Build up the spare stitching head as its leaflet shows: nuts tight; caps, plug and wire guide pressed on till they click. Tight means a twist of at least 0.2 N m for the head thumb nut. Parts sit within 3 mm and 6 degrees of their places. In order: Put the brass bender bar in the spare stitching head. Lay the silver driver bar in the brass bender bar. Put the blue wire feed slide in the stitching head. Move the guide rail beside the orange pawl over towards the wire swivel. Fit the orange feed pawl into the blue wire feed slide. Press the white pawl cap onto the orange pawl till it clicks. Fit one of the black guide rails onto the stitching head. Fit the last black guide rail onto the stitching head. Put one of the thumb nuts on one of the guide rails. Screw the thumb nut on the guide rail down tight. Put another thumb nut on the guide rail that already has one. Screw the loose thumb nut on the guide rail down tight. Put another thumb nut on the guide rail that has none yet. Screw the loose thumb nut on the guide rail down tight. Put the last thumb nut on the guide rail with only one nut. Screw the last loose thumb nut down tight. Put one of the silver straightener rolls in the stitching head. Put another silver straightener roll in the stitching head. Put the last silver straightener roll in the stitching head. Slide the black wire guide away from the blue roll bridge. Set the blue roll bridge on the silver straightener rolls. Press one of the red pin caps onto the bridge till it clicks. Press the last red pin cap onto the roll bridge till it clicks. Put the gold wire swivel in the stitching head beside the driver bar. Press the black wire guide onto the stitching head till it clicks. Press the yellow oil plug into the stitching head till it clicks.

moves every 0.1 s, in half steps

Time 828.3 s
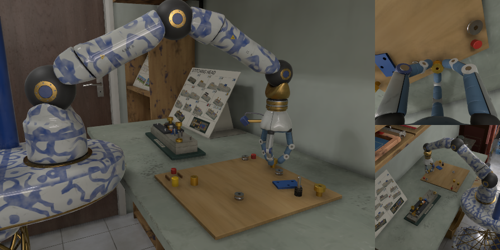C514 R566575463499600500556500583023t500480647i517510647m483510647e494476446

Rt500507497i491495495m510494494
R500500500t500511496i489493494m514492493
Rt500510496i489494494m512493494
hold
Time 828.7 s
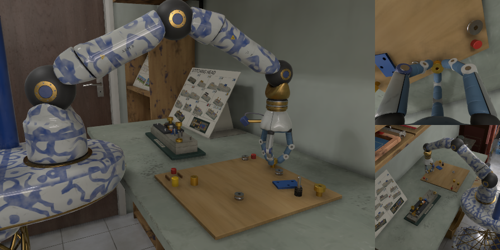C514 R566575463499600500556500583020t500481646i516508646m485509646e494476446

R500498500
R500490500m511492494
R497480502
R483472515500492500500
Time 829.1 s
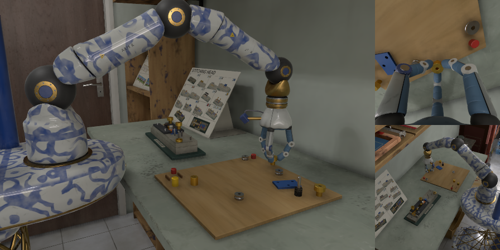C514 R565572464499600500555500583020t500481646i516508646m485509646e494475446

R465466531500482500500
R445466550500466500500t500510495i487494493m512492493
R429470565501452502500t500512494i485493492m514491492
R422474573501442502500t500513494i484492491m516490491
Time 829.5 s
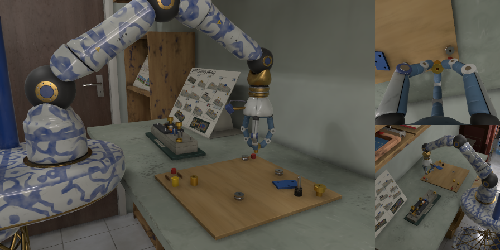C514 R553566475499600501530500595020t500482646i515509646m485509646e487465448

R420474574500436500500
R420476574500430500500m516489491
R420476574500426500500
R422476573501424502500
